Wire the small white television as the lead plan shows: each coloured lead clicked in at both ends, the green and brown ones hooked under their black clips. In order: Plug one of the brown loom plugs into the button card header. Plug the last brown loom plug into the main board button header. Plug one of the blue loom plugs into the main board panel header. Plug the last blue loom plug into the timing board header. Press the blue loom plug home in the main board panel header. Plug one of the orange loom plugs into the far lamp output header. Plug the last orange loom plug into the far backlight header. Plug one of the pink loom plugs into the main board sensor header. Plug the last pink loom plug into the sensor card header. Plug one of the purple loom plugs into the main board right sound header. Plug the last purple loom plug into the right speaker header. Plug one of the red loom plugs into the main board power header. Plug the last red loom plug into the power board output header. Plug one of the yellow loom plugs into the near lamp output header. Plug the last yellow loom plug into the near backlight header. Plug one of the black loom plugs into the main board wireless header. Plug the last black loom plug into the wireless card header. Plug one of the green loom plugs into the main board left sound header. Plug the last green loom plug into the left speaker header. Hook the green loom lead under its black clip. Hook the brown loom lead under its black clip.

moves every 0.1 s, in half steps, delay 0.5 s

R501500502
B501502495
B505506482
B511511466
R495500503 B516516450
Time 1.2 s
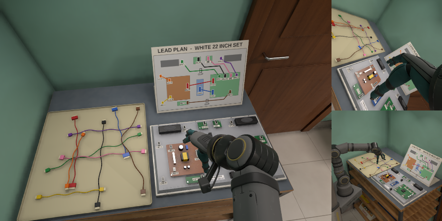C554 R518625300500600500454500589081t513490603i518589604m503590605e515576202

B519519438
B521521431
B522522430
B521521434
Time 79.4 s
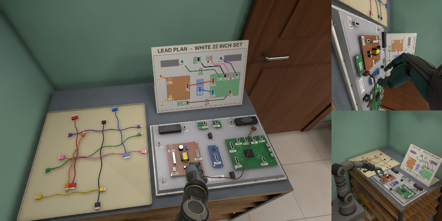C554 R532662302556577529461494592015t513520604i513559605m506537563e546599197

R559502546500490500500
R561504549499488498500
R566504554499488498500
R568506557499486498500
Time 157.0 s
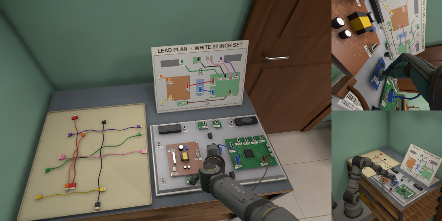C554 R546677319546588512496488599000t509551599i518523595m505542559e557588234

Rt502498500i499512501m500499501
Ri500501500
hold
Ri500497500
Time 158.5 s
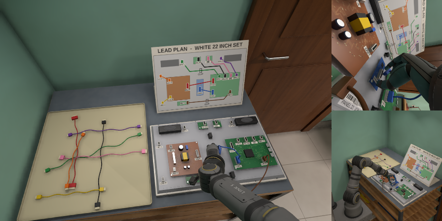C554 R546677319546588512496488599022t513515604i513564605m505536563e557588233

R486466497
R493482500
hold
hold
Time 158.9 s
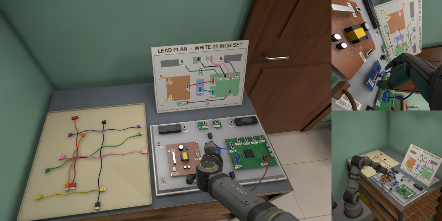C554 R542669319546588512496488599022t513515604i513564605m505536563e558586230

hold
hold
hold
hold
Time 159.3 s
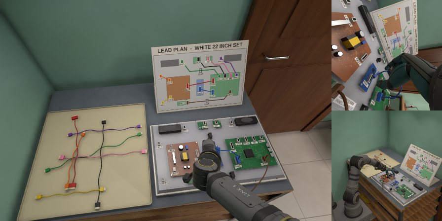C554 R540664318546588512496488599022t513515604i513564605m505536563e559585229

hold
hold
hold
hold
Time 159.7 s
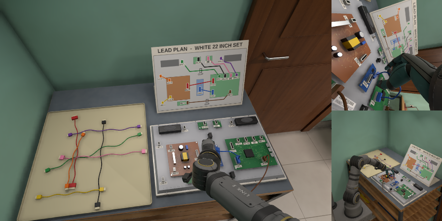C554 R540664318546588512496488599022t513515604i513564605m505536563e559585229

hold
hold
hold
hold
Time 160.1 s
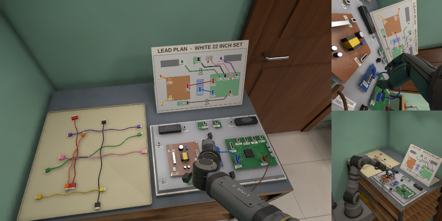C554 R540664318546588512496488599022t513515604i513564605m505536563e559585229

hold
hold
hold
hold
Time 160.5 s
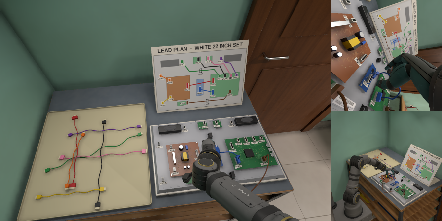C554 R540664318546588512496488599022t513515604i513564605m505536563e559585229

hold
hold
hold
hold
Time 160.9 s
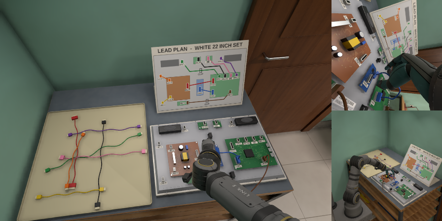C554 R540664318546588512496488599022t513515604i513564605m505536563e559585229

R495506515496506486500t500503500i500497500
R490512530492510472500t500509500i500491500
R485520540489514462500t500502500i500498500
R486524542488514461500t500506499i500494499m500500498
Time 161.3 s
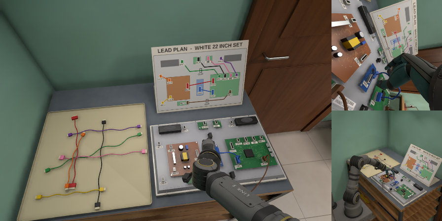C554 R540664318546588512496488599022t513515604i513564605m505536563e559585229

R499526529488512465500t500502500i500496500m500501500
R513530518489510471500t500503500
R523530507493508476500t500503500i500497500m500500501
R527530502496506482500t500501500
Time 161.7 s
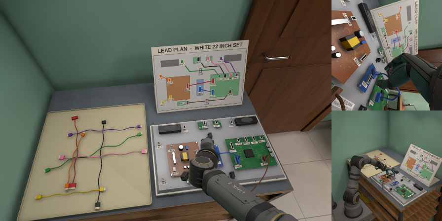C554 R539665320551585510498490599018t513518604i513561605m505536563e556587232

R522522501497504488500t500505499i500494499m500500499
Rt500499500i499500500m501500500
Rt500503499i500497499m500500499
Rt500500501i500501501m500500501
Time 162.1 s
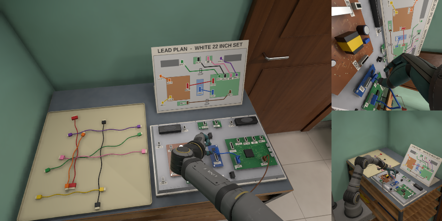C554 R539669325568573499504498600012t513522604i513556605m505537562e548596242

Rt500502500i500498500m499500500
Rt500505499i501494499m500500498
Rt500499500i500501500m500500501
Rm500500501
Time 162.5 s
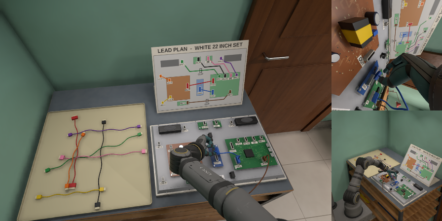C554 R543673325574567495507500600007t513525604i513553605m505537562e546600244

Rt500497501
hold
hold
hold
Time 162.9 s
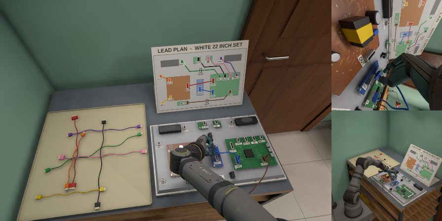C554 R543673325574567495507500600003t513528604i513549605m505536561e546600244

R504504500
R509508499
R513510499
R514510501
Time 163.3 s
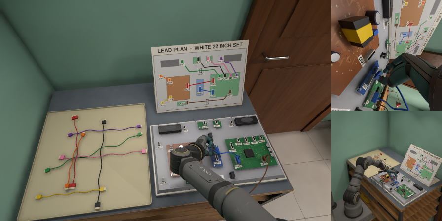C554 R543673325574567495507500600007t513525604i513553605m505537563e546600244

R512508500
hold
hold
hold
